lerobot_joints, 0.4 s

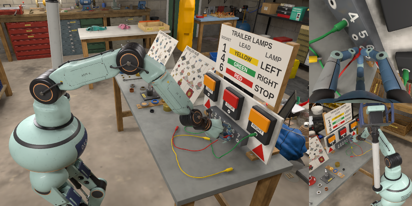R joints 4 56 79 -52 -25 96, 767 22 879, 78 27 -56, 55 -72 42, 8, tips 0 -14 147, 7 4 145, -13 7 147. Torso joints 288. Base. Camera 430 -835 1545, -2 87 -50, 100 2 1
{"j1.pos": 4.4, "j2.pos": 56.3, "j3.pos": 78.8, "j4.pos": -52.4, "j5.pos": -25.3, "j6.pos": 96.1, "grip.pos": 6, "thumb_x.pos": 0.0, "thumb_y.pos": -13.6, "thumb_z.pos": 147.0, "index_x.pos": 6.9, "index_y.pos": 4.4, "index_z.pos": 144.7, "middle_x.pos": -12.9, "middle_y.pos": 6.8, "middle_z.pos": 147.1, "t1.pos": 288.3, "forward.pos": 0.0, "left.pos": 0.0, "turn_left.pos": 0.0}

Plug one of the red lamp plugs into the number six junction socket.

{"j1.pos": 4.4, "j2.pos": 56.5, "j3.pos": 78.5, "j4.pos": -52.4, "j5.pos": -25.3, "j6.pos": 96.2, "grip.pos": 0, "thumb_x.pos": 0.0, "thumb_y.pos": -8.6, "thumb_z.pos": 145.0, "index_x.pos": 5.9, "index_y.pos": 3.4, "index_z.pos": 143.7, "middle_x.pos": -5.8, "middle_y.pos": 1.8, "middle_z.pos": 143.1, "t1.pos": 288.3, "forward.pos": 0.0, "left.pos": 0.0, "turn_left.pos": 0.0}
